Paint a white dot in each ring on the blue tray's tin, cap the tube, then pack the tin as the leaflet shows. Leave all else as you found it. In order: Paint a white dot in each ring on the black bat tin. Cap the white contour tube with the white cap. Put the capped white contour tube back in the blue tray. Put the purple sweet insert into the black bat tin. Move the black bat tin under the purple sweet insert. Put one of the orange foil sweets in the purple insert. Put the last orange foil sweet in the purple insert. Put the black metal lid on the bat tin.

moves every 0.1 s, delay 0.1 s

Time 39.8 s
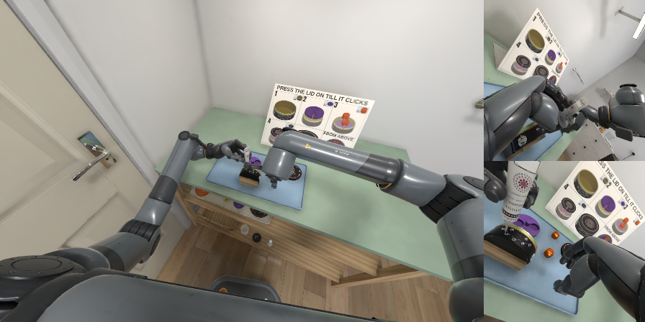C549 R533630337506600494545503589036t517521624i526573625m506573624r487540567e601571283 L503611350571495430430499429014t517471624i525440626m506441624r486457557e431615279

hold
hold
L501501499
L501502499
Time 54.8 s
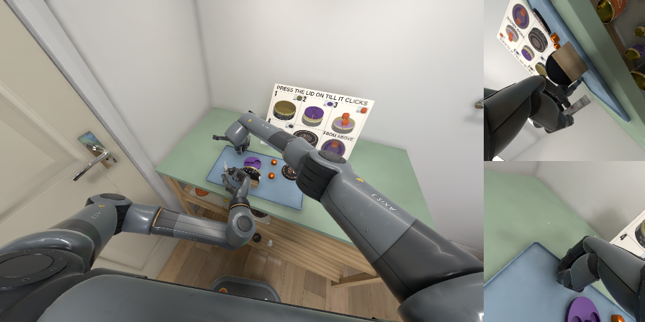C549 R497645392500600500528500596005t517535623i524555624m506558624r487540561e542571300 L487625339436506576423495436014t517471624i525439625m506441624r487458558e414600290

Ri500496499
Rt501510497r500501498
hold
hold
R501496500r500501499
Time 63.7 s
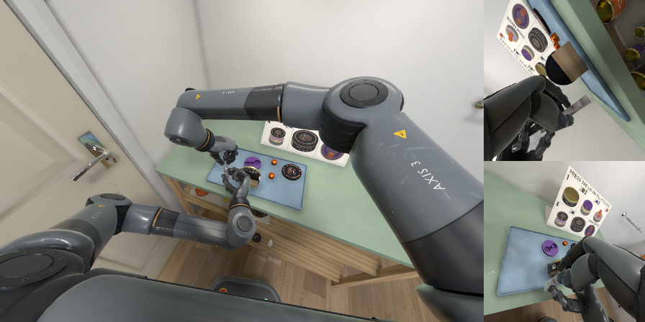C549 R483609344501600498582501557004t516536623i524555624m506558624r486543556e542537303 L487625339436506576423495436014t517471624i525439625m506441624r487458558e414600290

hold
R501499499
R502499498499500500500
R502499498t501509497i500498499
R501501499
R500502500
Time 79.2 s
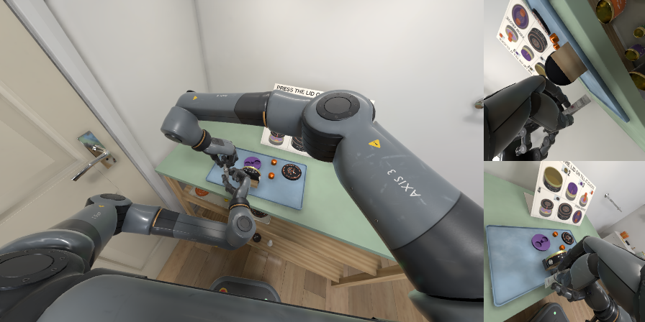C549 R483612343502600496597500526005t517535623i524555624m506558624r486543557e534541301 L487626339436506576423495436014t518470624i525439625m506441624r486457557e414600290

R501500500500507500500 Lt500501500i500499500m500499500
Lt500501500i500499500m500498500
R501500500500500500500 Lt500502500i500498500m500498500
Lt500502500i500498500m500497500
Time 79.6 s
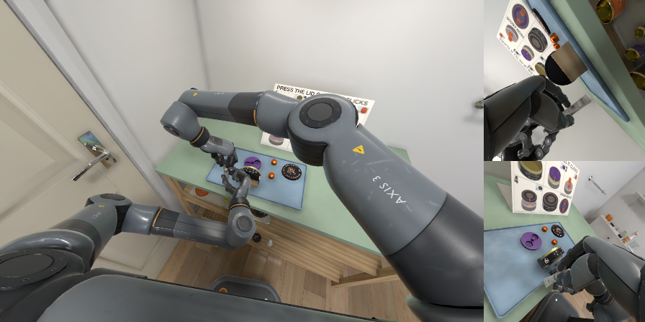C549 R483612343501600496600499508004t517536623i524555624m506558624r486543557e530542300 L487625340436506576423495436017t518472624i525438626m506439624r486457557e414600290

Lt500505500i501493500m500494500r500501502
Lt499504500i501493499m500493500r500501505
Lm500494500r500501505
Lr500501505
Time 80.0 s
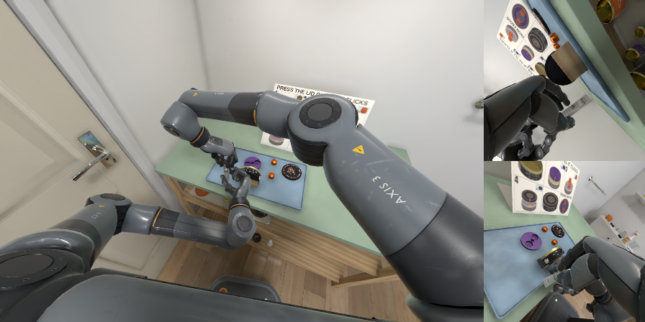C549 R483612343501600495600499509004t517536623i524555624m506558624r486543557e530542300 L487625339436506576423495436026t518476624i525432625m506434624r487458559e414600290

Lr500501505
Lr500501504
R500500500500496500500 Lr500501503
R500500500500478501500 L499500502500500499500i500501500
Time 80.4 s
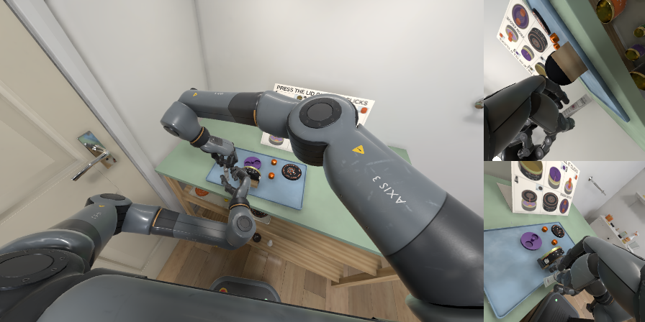C549 R483612343501600496600499509004t517536623i524555624m506558624r486543557e530542300 L487625339436506576423495436030t517477624i526430625m506431624r487459565e414600290

R500500499500459502500 L498499504500500497500
R500499498500451503500
R500499498500449503500 L500500500
R500499499500449503500
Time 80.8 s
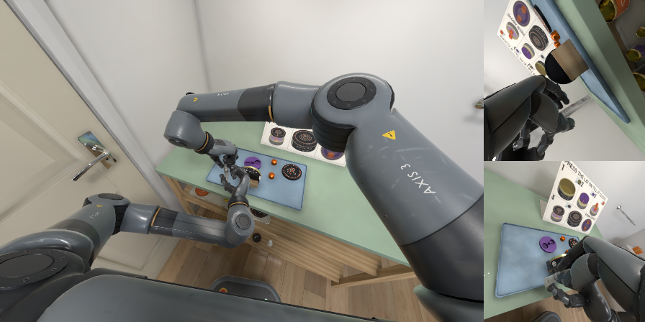C549 R483612343501600496582501557004t517536623i524555624m506558624r486543557e540534302 L487625341436508576423497436030t517477624i526431625m506431624r487460566e413599290

R500500499500450503500
R500500498500450503500
R501500498500453503500 Lt500496499i500503500m500502500
R501499499500471502500 Lt500493499i500505500m500504500
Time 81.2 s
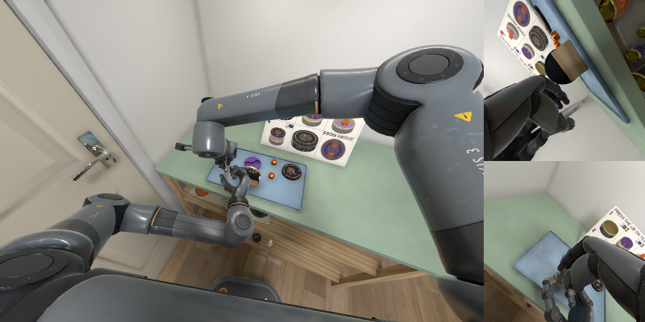C549 R483612343500600497517503598004t517536623i524555624m506558624r486543557e558527301 L487625341436508576423497436030t517477624i526431625m506431624r487460566e413599290

Lt500494500m500504500
Li500505500m500504500
Lt500497500i500505500m500504500
Lt500496500i500505500m500504500
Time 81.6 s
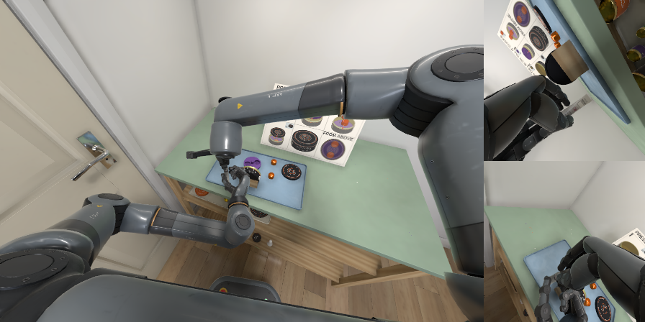C549 R483612343499600497491503600004t517536623i524555624m506558624r486543557e565527301 L487625341436508576423497436019t517471624i525436625m506435624r487460566e413599290

Lt500495500i499505500m500504500
R501500500500500500500 Lt500501500i500502500m500504500
Rt501508498i500499500r500500499 Li500500499m500505500
Lt500495499i500503499m500501500
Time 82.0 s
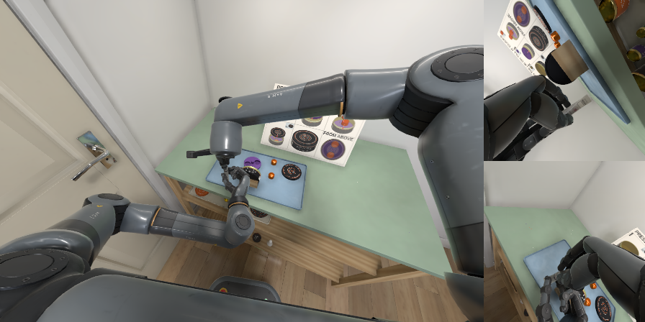C549 R483612343499600497492503600004t517536623i524555624m506558624r486543557e565527301 L487625341436508576423497436014t517469624i525440625m506439625r487460566e413599290

Lt501489498i500505499m500501499r500500498
Lt501487497i500506499m500502498r500500497
hold
Li499507498m500504498r500500497
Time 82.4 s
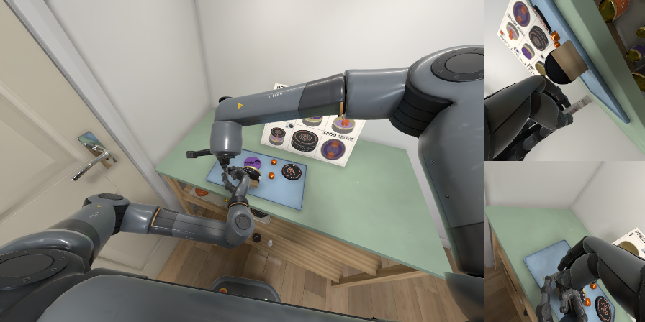C549 R483612343499600497492503600004t517536624i524555625m506558624r486543556e565527301 L487625341436508576423497436011t517468624i525440625m506439624r487460564e413599290

Lr500500497
hold
Lr500500497
R500500500500503500500t501509497i500497499r500500501 Lt501488497
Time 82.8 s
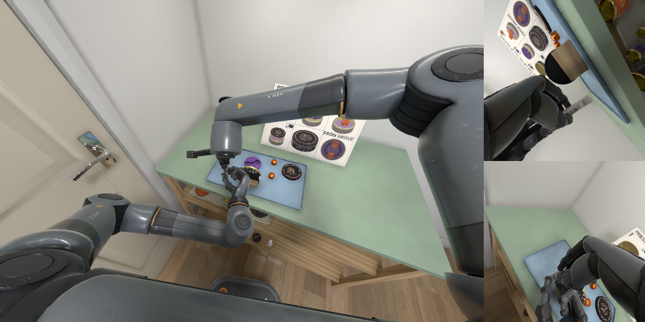C549 R483612343499600497492503600004t517536624i524555625m506558624r486543556e565527301 L487625341436508576423497436011t517468624i525441625m506439624r487460561e413599290

R500500500500521499500t501514495i500495498m500491496 Lt502483495i499510497m500507498r500499497
R499500501499541499500t501515494i500494498 Li499510496m500507497
R498500501499549498500t501515494m500490495 Lt502482494i499511496m500508497r500499498
R499500500500550498500 Lr500499499
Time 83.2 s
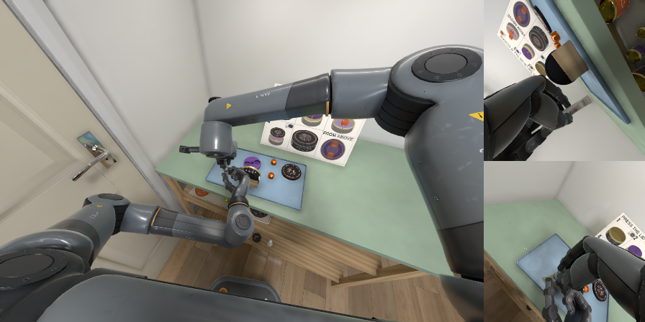C549 R483612343498600497523504597003t518537623i524555624m506558624r486543557e557528302 L486625341436508576423497436010t517467624i525441625m506440624r487459558e413599290

R500500500500551498500
R501500500500551498500
R500500500499551498500 Lm500507497r500499499
R500500500499550498500
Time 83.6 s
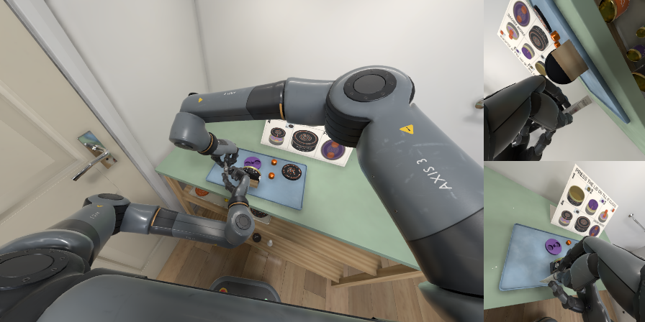C549 R483612343498600497589503545002t518538623i524554624m506558624r486543557e537537302 L487625341436508576423497436010t516467624i525441625m506440624r487458557e413599290

R500500500499550498500
R501500500500550498500
R501500500500540498500
R501500500500520499500
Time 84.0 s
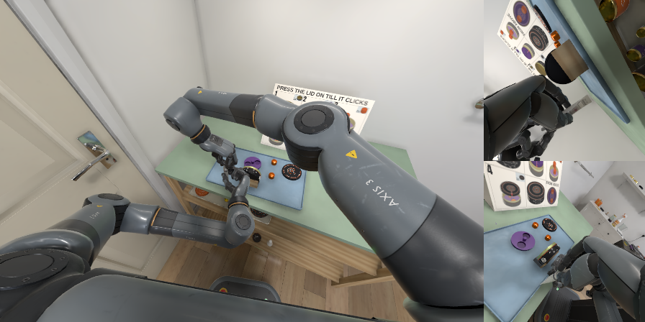C549 R484612343499600497596500471002t518538623i524554624m506558624r486543557e524548298 L487625340436508576423497436010t517468624i525441625m506441624r486457556e413599290

hold
hold
R500499499t500510497i500496499m500492497
R499498499501500500500t499500500i500499500m500499500r500497510
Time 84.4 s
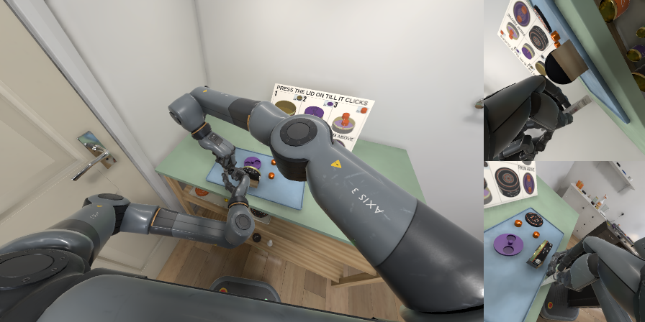C549 R484612343499600497592499461002t518538623i524554624m506558624r486543557e524549298 L487625341436508576423497436010t517468624i525441625m506441624r486457556e413599290

R499498499t500506499i500497499m500497499r500497508
Rt501513496i499493497m500493497r500499504
Rt501516494i499492497m500492496r500500497
R500499500500501500500i499492497m500491496r500500497
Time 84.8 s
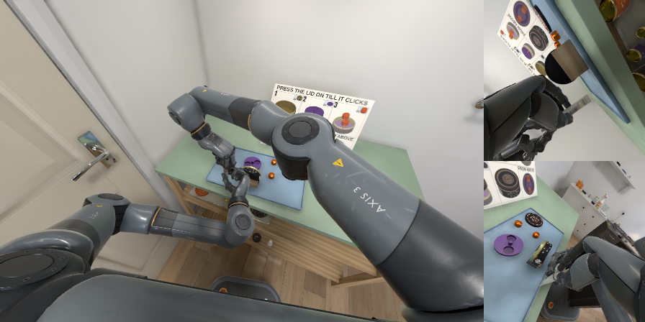C549 R483612343499600498592500461003t518537623i524554624m506559625r487540564e524549298 L487625341436508576423497436010t517468624i525441625m506441624r486457556e413599290

R500499500500504500500r500500497e496497499 L500500500499500500500
Rt501514495r500500497e497498499 Lm500505498
hold
Rm500490495r500501497
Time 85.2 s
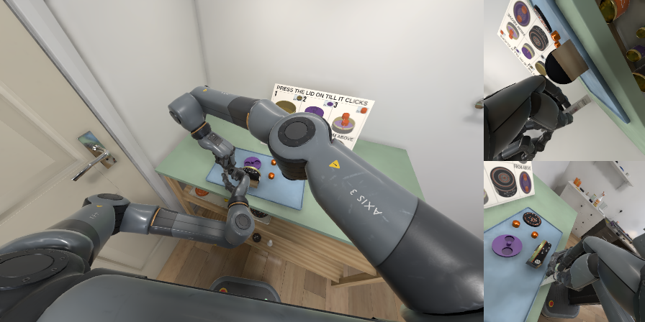C549 R483612343499600498591500458002t518538623i524554624m506559625r487541560e523548298 L487625340436509576423497436010t517468624i525441625m506441624r486457556e413599290

hold
hold
Rt500507498i500496499m500495498
Rt500501500i500501500m500500501r500499501
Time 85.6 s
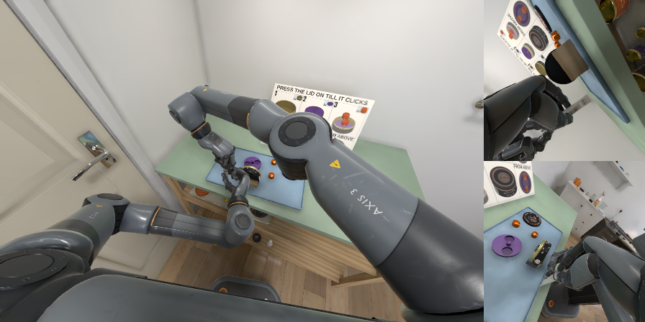C549 R483612343499600498591500458002t518538623i524554624m506558625r487541557e523548298 L486625340436509576423497436010t517468624i525441625m506441624r486457556e413599290

Rt500499500m500501500
Rt500499500i500502500m500502500
Rt500498499i500502499m500502499
Rt500498500i500502500m500503500
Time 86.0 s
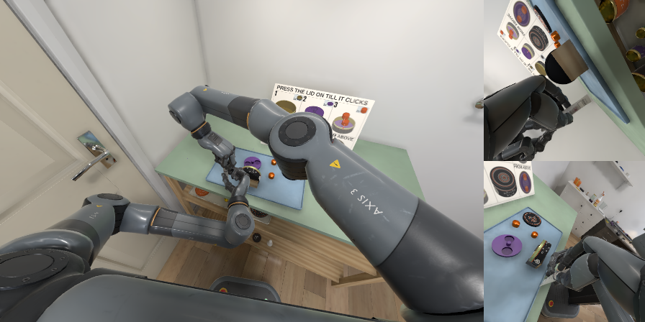C549 R483612343499600498591500458007t518536623i524556625m506561625r487541558e523548298 L487625340436509576423497436010t517468624i525441625m506441624r486457556e413599290

Rt500491500i501511500m500508499r500500503
Ri501513500m500506500r500499505
Rt499493500i501514499r500499506
Ri500504500m500501500r500500505
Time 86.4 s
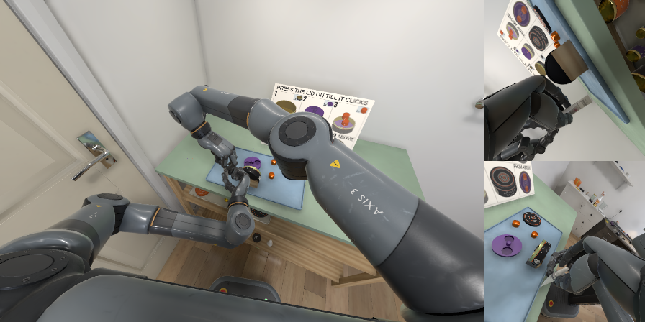C549 R483611343499600498591500458023t518528623i525567624m506567625r487540562e523548298 L487625341436509576423496436010t516467624i525441625m506440624r486457556e413599290

Ri500499501r500501504
hold
R500500500500490500500i500498500
R499500500500471501500
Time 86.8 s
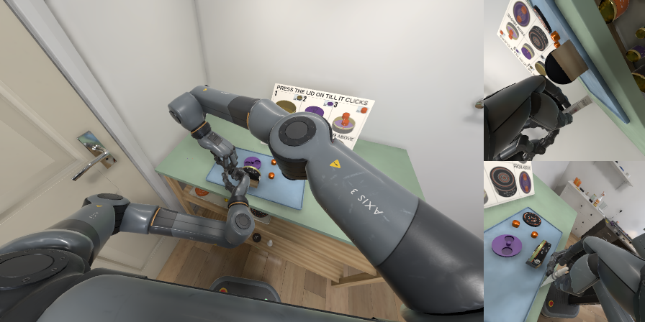C549 R483611343499600498593500464025t517526623i525568625m506568625r487541567e524547298 L487625341436509576423496436010t516467624i525441625m506440624r486457556e413599290

R499500499500459501500
R499500498500455501500
R499499498500455501500
R499499499500455501500
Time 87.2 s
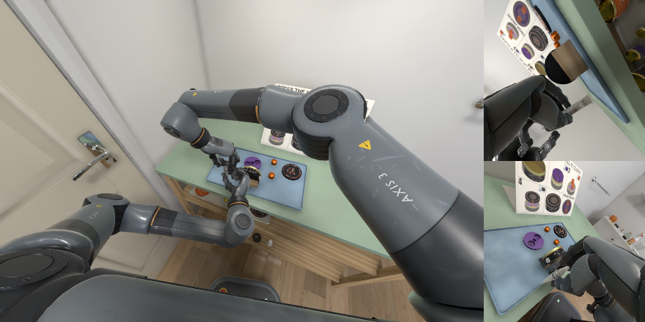C549 R483612343499600497598501521025t517526623i525568624m506568625r487541567e531539300 L487625341436509576423496436010t516467624i525441625m506440624r486457556e413599290

R499500499500455501500
R500500498500455501500
R500499498500455502500
R500500498500455502500
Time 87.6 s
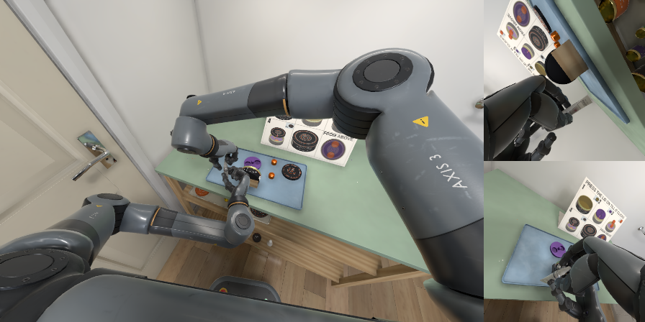C549 R482612343500600498562502579025t517526623i525568624m506568625r487541567e543528301 L487625341436509576423496436010t516467624i525441625m506440624r486457556e413599290

R500500498500455501500
R500500498500455501500
R501500498500455502500 Lt502483495i499512496
R502500498500455502500
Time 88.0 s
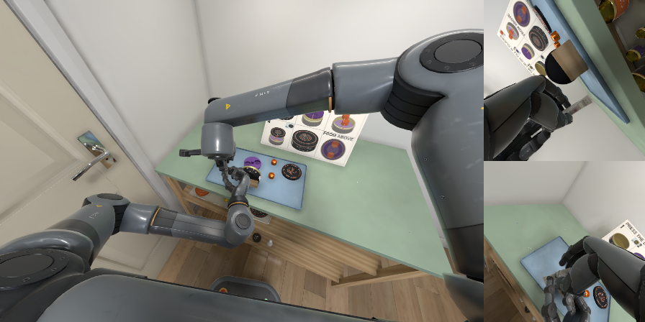C549 R482611342500600498496502600025t517526623i525568624m506568625r487541567e559524300 L487625341436509576423496436010t516467624i525441625m506440624r486457556e413599290

R502500499500466502500
R501500501500485501500
R499500501
hold
